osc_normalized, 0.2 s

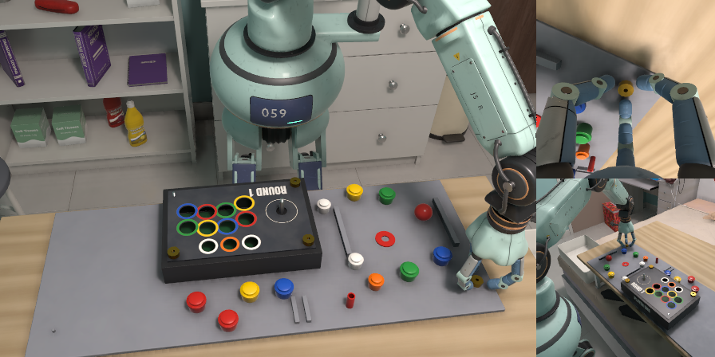R 533 316 808, 0 0 -100, 100 -2 0, 31, tips 0 -24 147, 20 12 146, -21 12 147. Base. Camera 1059 -87 1583, -71 4 -70, 5 100 1

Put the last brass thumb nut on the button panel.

[0.000, -0.004, -0.009, 0.000, 0.000, 0.000, 0.56, 0.000, 0.000, 0.000, 0.000, 0.000, 0.000, 0.000, 0.000, 0.000, 0.000, 0.000, 0.000]
